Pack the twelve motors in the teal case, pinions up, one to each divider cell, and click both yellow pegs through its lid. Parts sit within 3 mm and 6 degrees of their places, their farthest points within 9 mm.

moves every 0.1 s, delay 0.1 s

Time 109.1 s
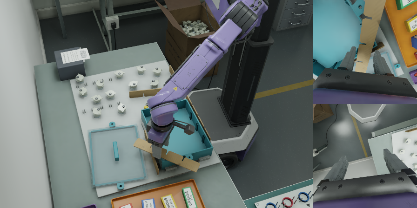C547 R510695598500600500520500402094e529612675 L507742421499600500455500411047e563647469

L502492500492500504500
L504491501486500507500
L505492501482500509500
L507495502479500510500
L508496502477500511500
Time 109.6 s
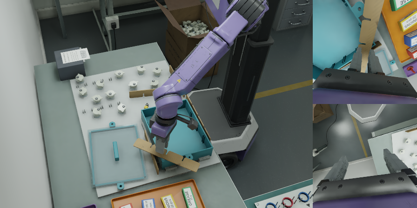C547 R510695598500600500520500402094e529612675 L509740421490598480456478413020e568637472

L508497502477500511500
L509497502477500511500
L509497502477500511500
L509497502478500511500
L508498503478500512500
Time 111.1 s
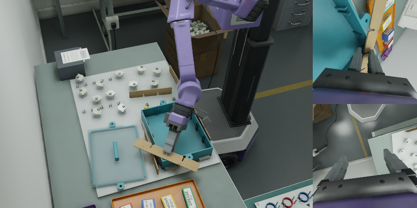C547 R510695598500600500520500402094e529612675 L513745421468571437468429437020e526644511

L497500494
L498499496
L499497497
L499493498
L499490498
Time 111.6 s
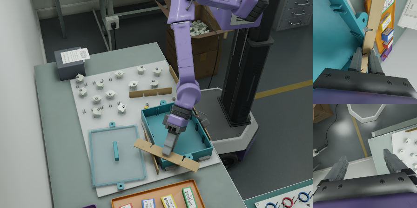C547 R510695598500600500520500402094e529612675 L512745419468571437468429437020e526643510

L499489498
L498488497
L498488496
L498489495
hold
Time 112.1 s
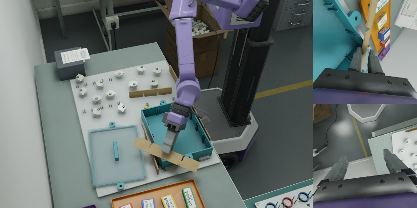C547 R510695598500600500520500402094e529612675 L512740418468571437468429437020e528639509

hold
hold
hold
L499500500500500500480
hold
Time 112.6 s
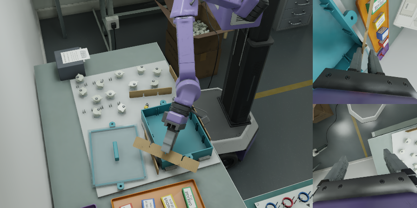C547 R510695598500600500520500402094e529612675 L512739417468571437468429437003e529639509

hold
L500500500
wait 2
L500490500500501500500
L500481501501502499500
L501478506505507495500
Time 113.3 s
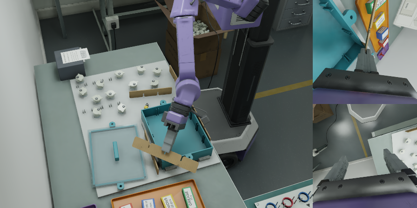C547 R510695598500600500520500402094e529612675 L511738417468571437467429437002e530637509

L501482512509511491500
L502488518512515487500
L502493521513517486500
L501496523513519485500
L499498525513519486500
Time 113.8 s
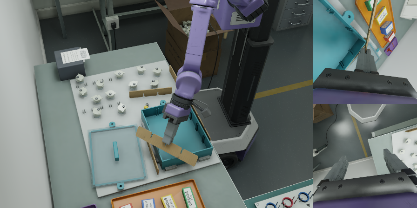C547 R510695598500600500520500402094e529612675 L513733424471585455444447436002e554621494

L498499526513520486500
L499500527513519486500e567520456
L500501528513520485500e540519472
L501501528513519485500e519515484
L502501527514519485500e510514487
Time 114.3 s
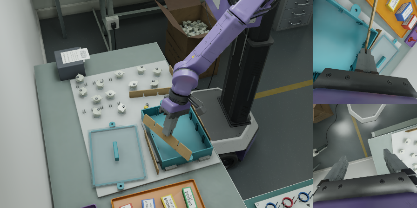C547 R510695598500600500520500402094e529612675 L512733433478594474423467445002e580626477

L503501527514519485500e505515488
L503502526514519485500e502516487
L504503525513518485500e498517488
L503506522512516487500e494516490
L503508517510513489500e492515492
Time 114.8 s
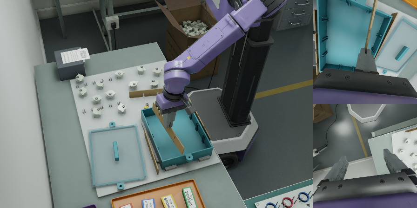C547 R510695598500600500520500402094e529612675 L514734443494600494408492462002e581631472

L502507511e493511494
L501505506
hold
hold
hold
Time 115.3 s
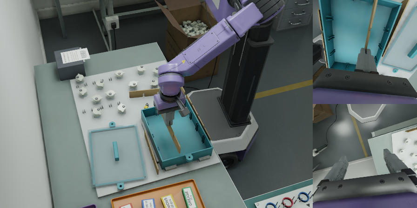C547 R510695598500600500520500402094e529612675 L514736445500600500405500469002e579634471

hold
L500502499
L501505498
L501509497
L501514498
L500520499
L500525500
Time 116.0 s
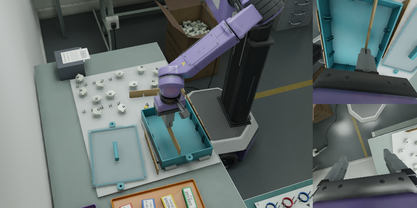C547 R510695598500600500520500402094e529612675 L514739445500600500405500469002e578636470

L500525500
L500524500
L500519500
L500515500
L500510500
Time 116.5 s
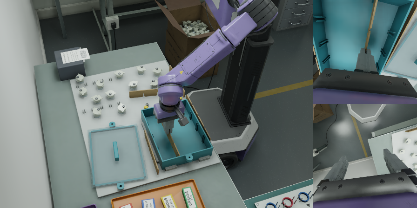C547 R510695598500600500520500402094e529612675 L514748445500600500405500468002e575640468

hold
L500503500
L500501500500500500510
hold
hold
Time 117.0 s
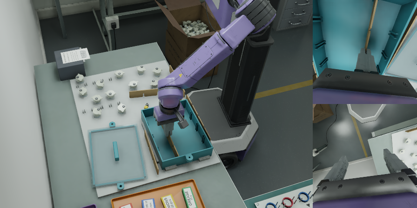C547 R510695598500600500520500402094e529612675 L514750445500600500405500469012e574641468

hold
L500498501
L500491501
L502483503
L509477516
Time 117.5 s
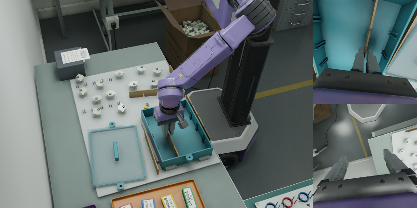C547 R510695598500600500520500402094e529612675 L514749445500600500405500468012e575640469

L518476531500501500500
L527481547
L533487558e507455531
L536493563e495450542
L538496565500500499497e488452547
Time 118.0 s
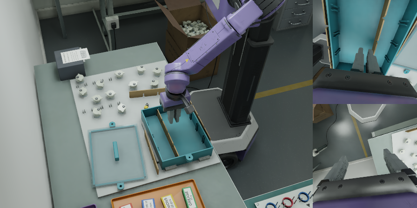C547 R510695598500600500520500402094e529612675 L522741458499600500405499470012e579625477

L538499564e490460544
L536501561e493469538
L531506550e492480528
L523509537e490488519
L514508523e491495510
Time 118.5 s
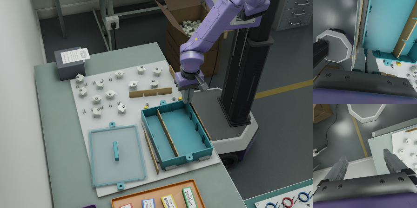C547 R510695598500600500520500402094e529612675 L535741481500600499405499469008e575613491

Le494498504
hold
hold
hold
hold
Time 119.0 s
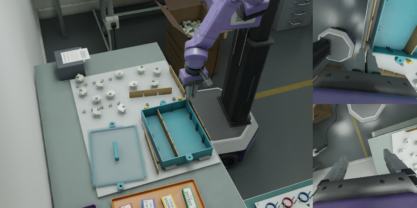C547 R510695598500600500520500402094e529612675 L537743485500600500405500469008e574613492

L500502500
L500504500
L501509500
L500512500
L500512500
L499509500
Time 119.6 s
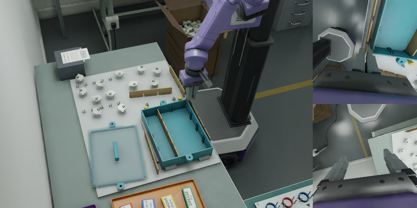C547 R510695598500600500520500402094e529612675 L538746485500600500405500469008e570614491

L499506500
L500504500
L500505500
L500506500
L500507500
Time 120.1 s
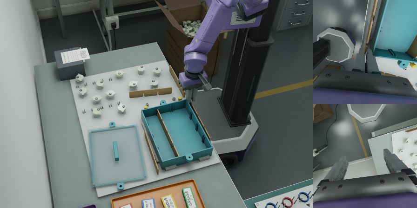C547 R510695598500600500520500402094e529612675 L537748485500600500405500469008e568616491

L500506500
L500504500
L500503500
hold
hold
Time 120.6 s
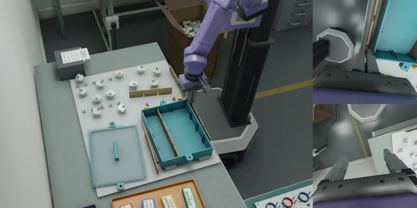C547 R510695598500600500520500402094e529612675 L537750485500600500405500469008e566617491

hold
L500500500500501500492
hold
hold
hold
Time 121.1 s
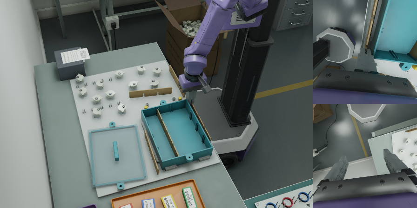C547 R510695598500600500520500402094e529612675 L537750485500600500405500470002e566617491

L500489500
L500478500
L500463500
L500454499e537476522
L494452493e523474534
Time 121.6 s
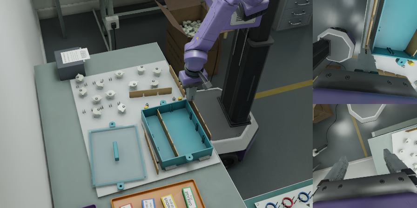C547 R510695598500600500520500402094e529612675 L537742485500600500405500470002e575612493

L486456485e506479536
L474468475501499500500e493491521
L465481467e485503501
L463497463
L466509464
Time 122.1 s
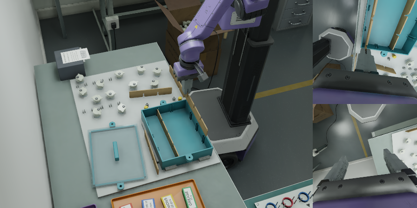C547 R510695598500600500520500402094e529612675 L528730476500600500405500470002e574609499

L475517473
L484519484
L493515492
hold
hold
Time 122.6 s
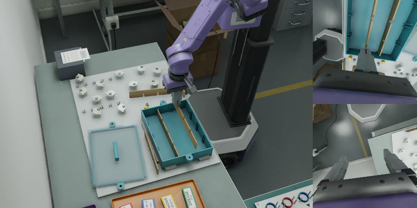C547 R510695598500600500520500402094e529612675 L522736469500600500405500469002e567614493

L500501500
hold
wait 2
L500502500500499500500
L500505500
L500510500
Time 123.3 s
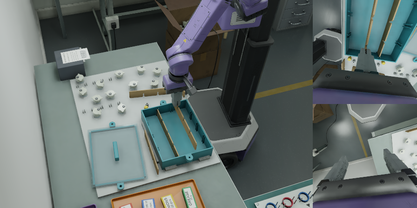C547 R510695598500600500520500402094e529612675 L522737469500600500405500469002e566615493

L500514500
L500519500
L500522500
L500523500
L500522500
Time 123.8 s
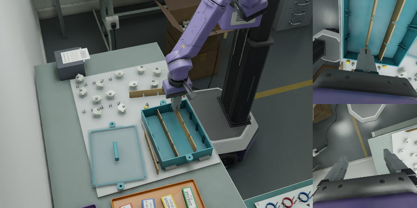C547 R510695598500600500520500402094e529612675 L522743469500600500405500469002e562618491

L500519500
L500515500
L500510500
L500506500
hold
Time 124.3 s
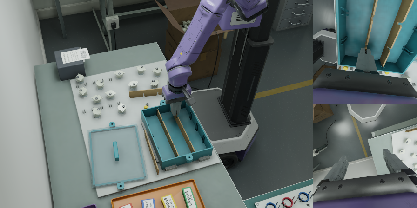C547 R510695598500600500520500402094e529612675 L522749469500600500405500468002e559622489

L500501501500500500510
hold
hold
hold
L500499500
L500491500
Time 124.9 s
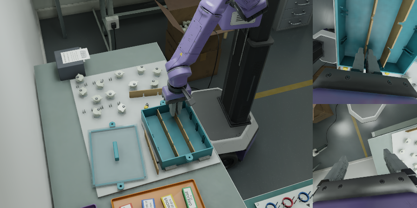C547 R510695598500600500520500402094e529612675 L522749469500600500405500469012e559622489

L500484497
L495478483
L489477465500501500500
L483482447
L480489435500501500500
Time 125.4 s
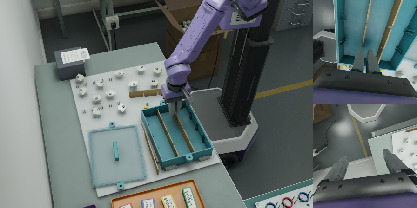C547 R510695598500600500520500402094e529612675 L518742459500600500405500469012e563621487

L478494429
L478497427499501500503
L477497427499502500500
L477498427499502500496
L477499428
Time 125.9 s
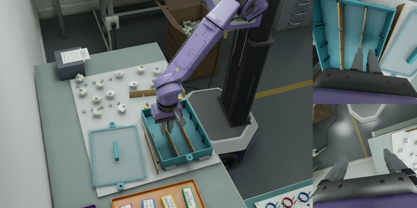C547 R510695598500600500520500402094e529612675 L510741434500600500404500471008e562635476

L479502431
L483506443499501500500
L488509458
L493508475499501501500
hold
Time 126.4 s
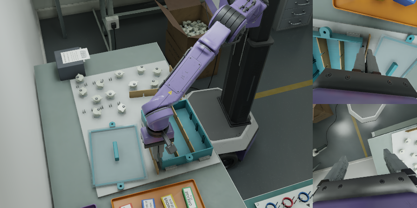C547 R510695598500600500520500402094e529612675 L504743414501600500404501472008e555654471

hold
hold
hold
hold
L499508500
L500515500
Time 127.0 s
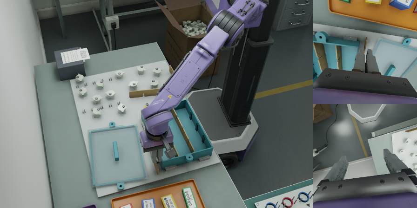C547 R510695598500600500520500402094e529612675 L503744413500600500404500473008e555655471

L500521500
L500522500
L500517500
L500511500
L500506501
